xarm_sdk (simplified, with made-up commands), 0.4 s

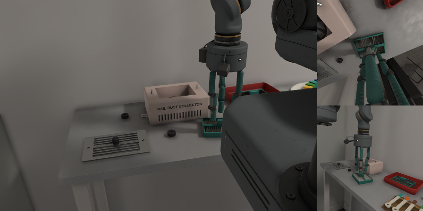R 442 62 60, 0 0 -100, 30 -96 0, 46. Camera -187 321 417, 89 -11 -44, -15 -99 -5
arm.set_servo_cartesian([441.7, 62.1, 59.6, 179.9, -0.2, 17.2])
arm.set_gripper_position(303)

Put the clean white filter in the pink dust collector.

arm.set_servo_cartesian([442.5, 60.2, 57.0, 180.0, -0.2, 17.2])
arm.set_gripper_position(250)
